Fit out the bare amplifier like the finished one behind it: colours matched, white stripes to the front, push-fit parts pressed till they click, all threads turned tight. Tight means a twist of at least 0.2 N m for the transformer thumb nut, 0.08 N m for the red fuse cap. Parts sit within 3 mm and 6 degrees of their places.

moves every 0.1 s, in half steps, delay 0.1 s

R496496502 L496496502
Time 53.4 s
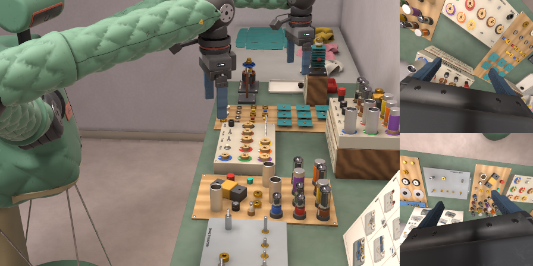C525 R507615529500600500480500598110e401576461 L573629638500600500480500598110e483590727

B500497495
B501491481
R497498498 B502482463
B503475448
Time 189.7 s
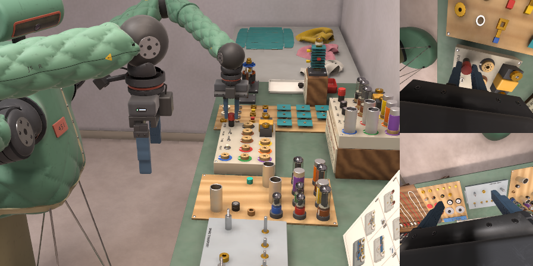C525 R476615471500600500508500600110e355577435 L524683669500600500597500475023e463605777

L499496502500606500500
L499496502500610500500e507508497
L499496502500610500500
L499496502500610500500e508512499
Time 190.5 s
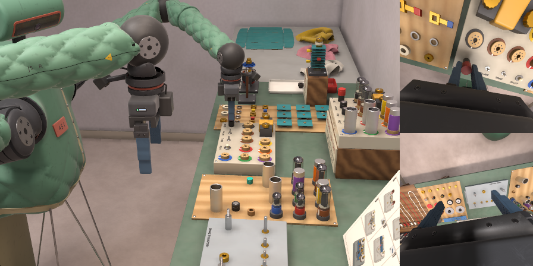C525 R475615471500600500508500600110e355577435 L524683669500600500477500403023e463609778

L499496502500610500500e507510497
L499496502500612500500
L499496502500612500500e508506496
L499496502500614500500
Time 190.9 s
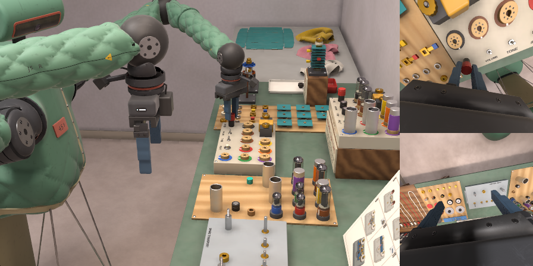C525 R476615471500600500508500600110e355577435 L524683669500600500416500446023e463612779

L499496502500612500500e508508496
L499496502500610500500
L499496502500612500500e508508496
L499496502500610500500
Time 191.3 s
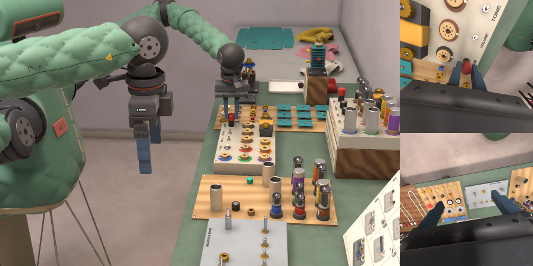C525 R476615471500600500508500600110e355577435 L524683669500600500403500523023e463614779

L499496502500610500500e507508497
L499496502500610500500
L499496502501612498500e507508497
L499496502500612500500
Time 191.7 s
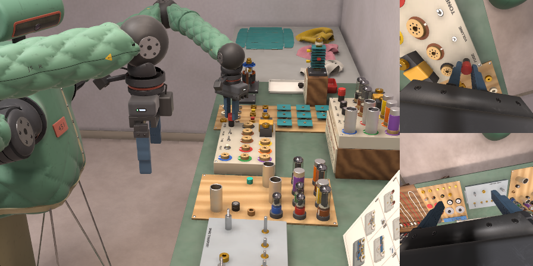C525 R476615471500600500508500600110e355577435 L524683669500600500447500585023e464616779

L499496502500610500500e506502495
L499494502500612500500
L499494502501612498500
L499494502500612500500e507508497
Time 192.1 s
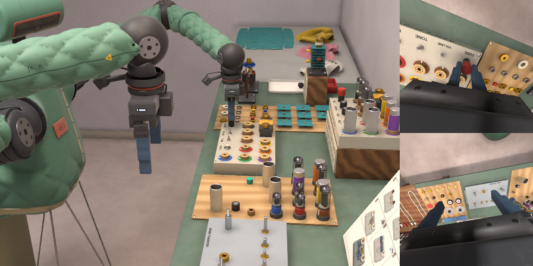C525 R476615471500600500508500600110e355577435 L524683669500600500522500598023e464617780

L499494502500612500500
L499494502501606498500e507506497
L499494502500568500500
hold
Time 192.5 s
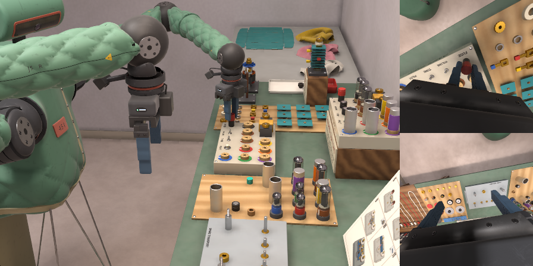C525 R476615471500600500508500600110e355577435 L524683669500600500578500562023e464619780

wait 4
L499492502
L499490502
hold
hold
L499490502498500499510
hold
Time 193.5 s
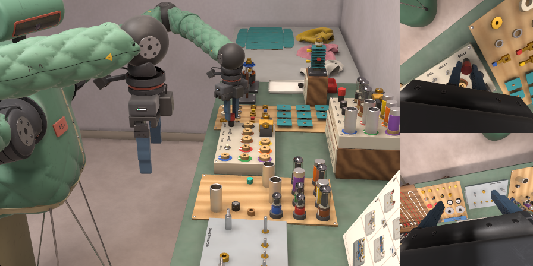C525 R476615471500600500508500600110e355577435 L524683669500600500579500561023e464619780

hold
hold
L496498502500482500500
L499502502500440500500e506492492
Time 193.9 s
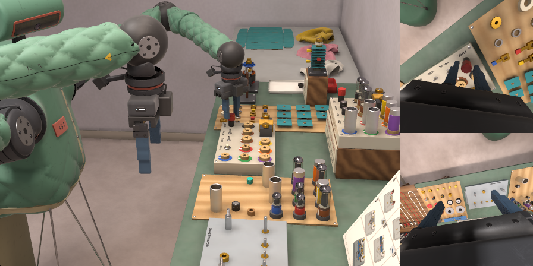C525 R475615471500600500508500600110e355577435 L524682669500600500577500564033e464618780

L499500502500406500500
L499498502500392500500
L498498503500390500500e505494496
L498498503500390500500
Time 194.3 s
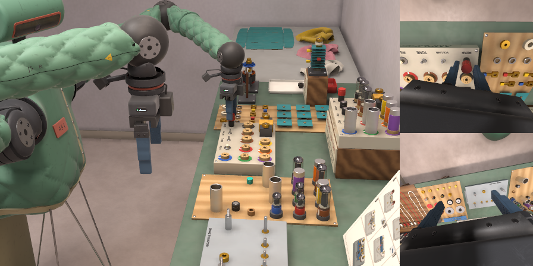C525 R476615471500600500508500600110e355577435 L524682669500600500516500599033e464617780

L498496503500388500500e505488493
L497498500500390500500
L499498502500390500500e506490492
L499498502498388499500
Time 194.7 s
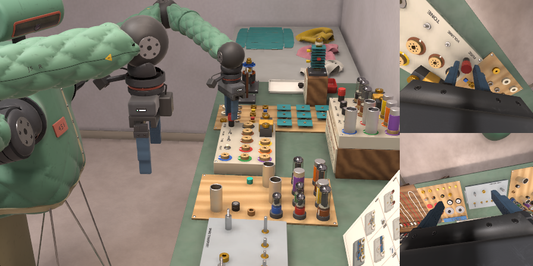C525 R476615471500600500508500600110e355577435 L524682669500600500441500581033e464615779

L498498503498390499500e501494498
L496498502500390500500
L499496502500388500500e506488492
L499498502500388500500
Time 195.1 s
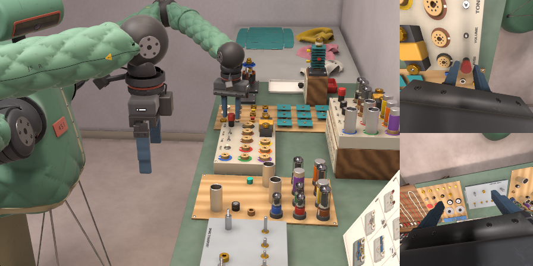C525 R475615471500600500508500600110e355577435 L524682669500600500401500516033e463613779

L499496502498390499500e502488494
L499498502500392500500
L498498503500390500500
L499498502500388500500e505488493
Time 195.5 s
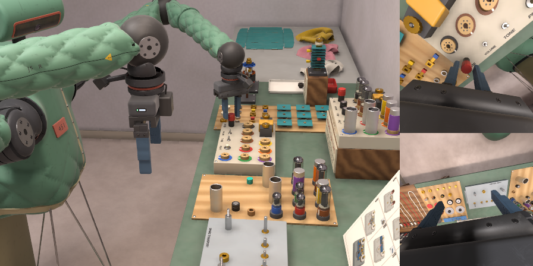C525 R475615471500600500508500600110e355577435 L524682669500600500418500442033e463611779

L499498502500388500500
L499496502501390498500
L496498502500388500500e505492493
L499498502498388499500
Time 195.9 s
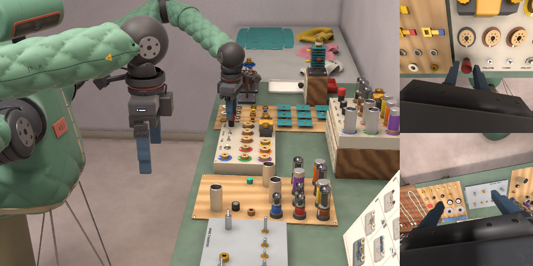C525 R476615471500600500508500600110e355577435 L524682669500600500484500401033e463609778

L499496502500390500500e506488492
L498498503500388500500
L497498500500390500500e506486492
L499498502500388500500
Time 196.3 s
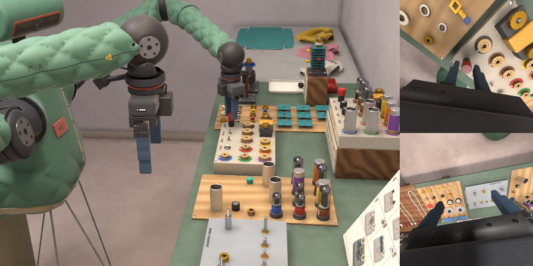C525 R476615471500600500508500600110e355577435 L524682669500600500558500419033e462607778

L499496502500388500500e505484489
L498498503500388500500
L499498502500408500500
L499498502500448500500
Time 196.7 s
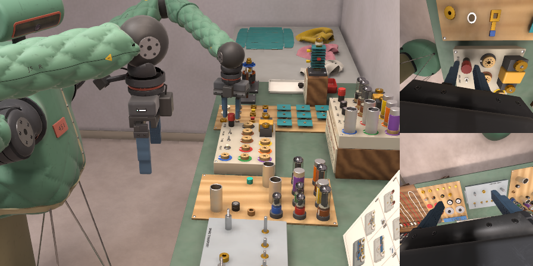C525 R475615471500600500508500600110e355577435 L524682669500600500598500479033e462604777

hold
hold
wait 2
L498500503
hold
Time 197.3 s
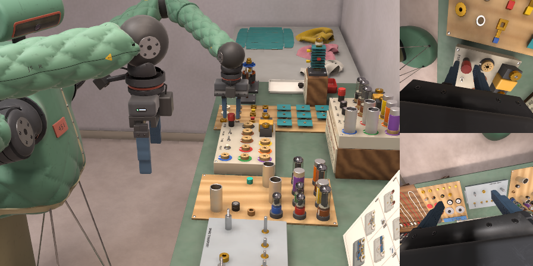C525 R475615471500600500508500600110e355577435 L524682669500600500599500486033e462604777

hold
hold
L497498500500500500467
hold
hold
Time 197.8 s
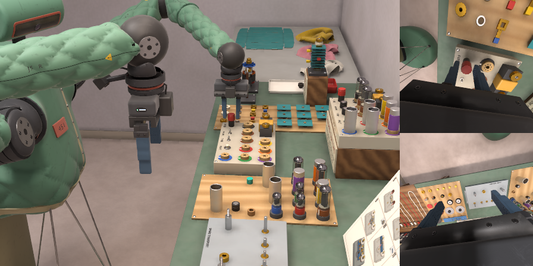C525 R475615471500600500508500600110e355577435 L524682669500600500599500486024e462604777

hold
L498498503
hold
L498498503500520500500e506498495
L498498503500562500500
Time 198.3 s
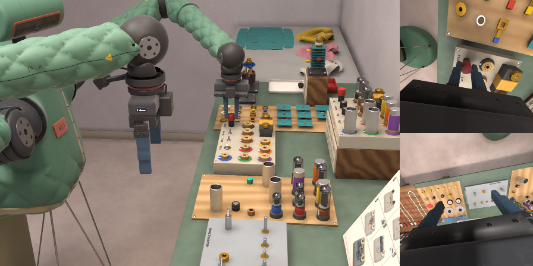C525 R475615471500600500508500600110e355577435 L524682669500600500598500482023e462604777

L498498503500598500500e507508497
L498498503500610500500
L498498503500612500500e507514500
L498498503500614500500
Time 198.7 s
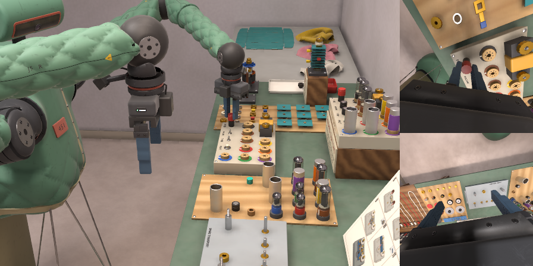C525 R476615471500600500508500600110e355577435 L524682669500600500562500422023e463607778

L498498503500614500500e507508497
L498498503500614500500
L499498502500614500500
L498498503500614500500e507510497
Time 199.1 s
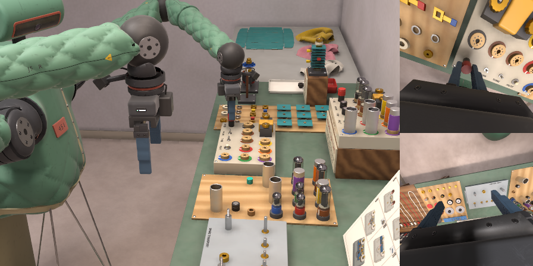C525 R475615471500600500508500600110e355577435 L524682669500600500486500401023e463609778

L498498503500612500500
L498498503500616500500
L498498503500614500500e507510497
L498498503500614500500
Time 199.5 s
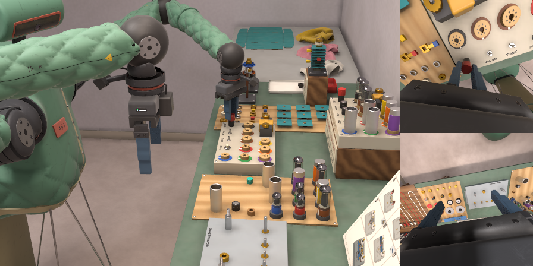C525 R476615471500600500508500600110e355577435 L524683669500600500419500441023e463611779

L499498502500614500500
L498498503500612500500e508510496
L498498503500612500500
L498498503500612500500
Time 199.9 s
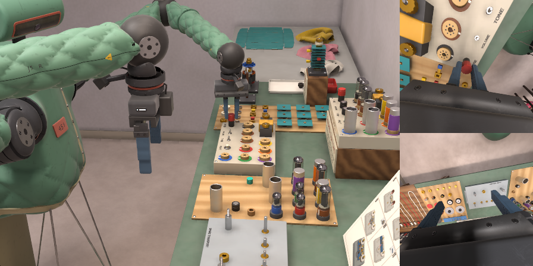C525 R476615471500600500508500600110e355577435 L524683669500600500402500517023e463613779

L498498503500612500500e508510496
L498498503502612501500
L498498503500614500500e508508496
L498496503500614500500
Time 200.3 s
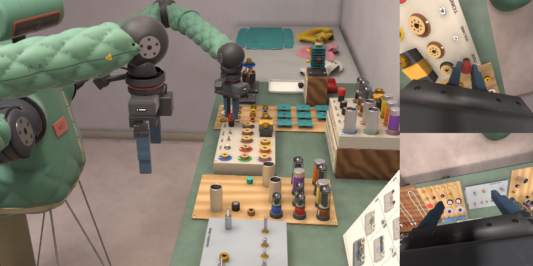C525 R476615471500600500508500600110e355577435 L524683669500600499444501583023e463615780

L498496503501612498500e507504493
L498496503500614500500
L498496503500614500500
L498496503501612498500e507508497
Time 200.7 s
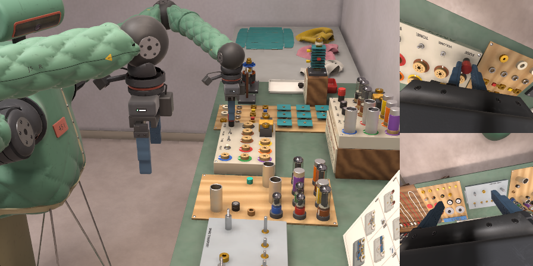C525 R476615471500600500508500600110e355577435 L524683669500600499519501598023e463617780

L498496503501594498500
L499496502500554500500
L499498502500522500500
hold
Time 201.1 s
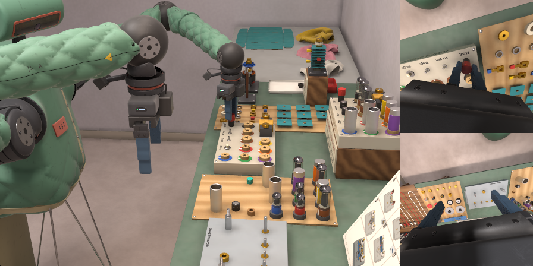C525 R475615471500600500508500600110e355577435 L524683669500600500557500582022e464618780

hold
L499498502500502500512
hold
hold
hold
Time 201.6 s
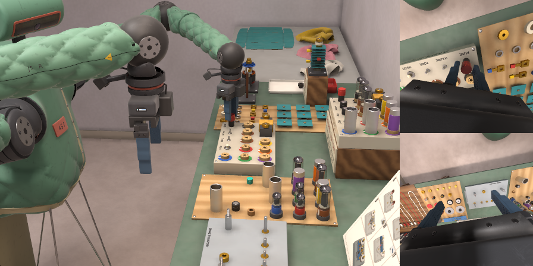C525 R476615471500600500508500600110e355577435 L524683669500600500558500582034e464618780

L497484500
L498458499
L497436483e513470482
L495432455500498500500e532460462
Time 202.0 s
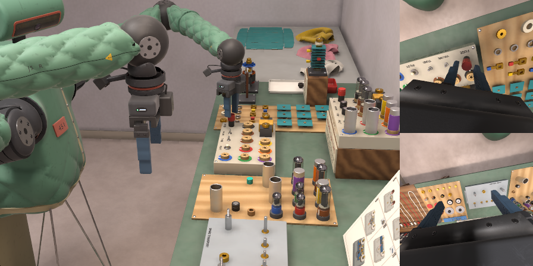C525 R475615471500600500508500600110e355577435 L524676668500600499558500581034e464615779

L495446425500496500500e552456441
L496462399500494500500
L494478388500494500500
L492490384500494500500
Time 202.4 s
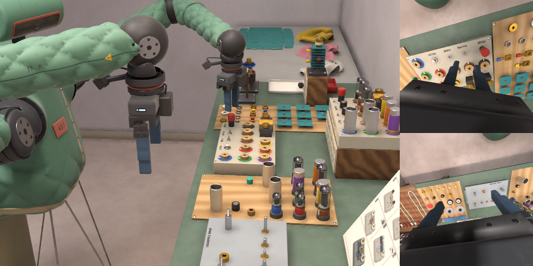C525 R476615471500600500508500600110e355577435 L524668649500600500555500583034e476607766

L492496388500494500500e572476406
L493500389498492499500e568476401
L493498387498492499500e565480399
L493500387498494499500e561484394
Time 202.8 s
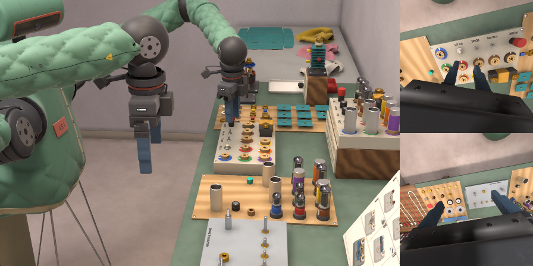C525 R475615471500600500508500600110e355576435 L523668625500600500551500586034e490602747

L494500388500494500500e558488392
L494500385500494500500e555490389
L492500384498494499500e550494386
L493498387498494499500e543492385
